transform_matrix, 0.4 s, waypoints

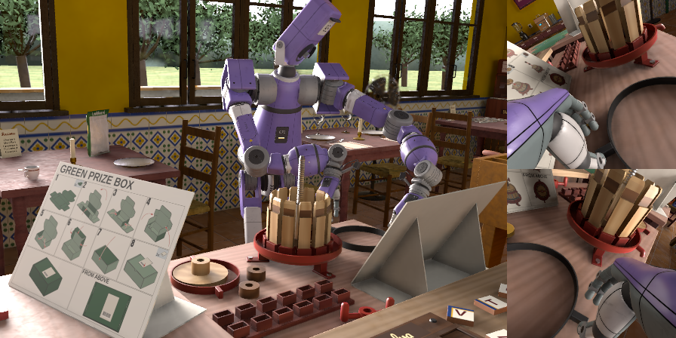R 388 98 63, 3 19 -98, 62 -78 -13, 34, tips 15 23 124, 24 71 125, 6 71 125, -10 41 66. L 580 246 59, -11 -9 -99, -61 79 0, 34, tips 15 -22 124, 24 -71 125, 6 -72 126, -10 -40 66. Base. Camera 2012 -582 616, -95 23 -22, 23 97 3
right matrix: 0.787 0.617 0.031 0.388 0.600 -0.776 0.195 0.098 0.144 -0.135 -0.980 0.063; gripper: 0.034; thumb: 0.015 0.023 0.124; index: 0.024 0.071 0.125; middle: 0.006 0.071 0.125; ring: -0.010 0.041 0.066
left matrix: -0.785 -0.610 -0.110 0.580 -0.604 0.792 -0.088 0.246 0.141 -0.002 -0.990 0.059; gripper: 0.034; thumb: 0.015 -0.022 0.124; index: 0.024 -0.071 0.125; middle: 0.006 -0.072 0.126; ring: -0.010 -0.040 0.066
base: 0.000 0.000 0.000

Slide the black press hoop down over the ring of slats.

right matrix: 0.790 0.613 0.027 0.386 0.597 -0.778 0.196 0.098 0.141 -0.138 -0.980 0.037; gripper: 0.017; thumb: 0.015 0.031 0.123; index: 0.024 0.065 0.125; middle: 0.006 0.063 0.124
left matrix: -0.790 -0.603 -0.111 0.579 -0.596 0.798 -0.087 0.246 0.141 -0.002 -0.990 0.034; gripper: 0.015; thumb: 0.016 -0.032 0.123; index: 0.023 -0.064 0.125; middle: 0.006 -0.064 0.124; ring: -0.010 -0.041 0.065
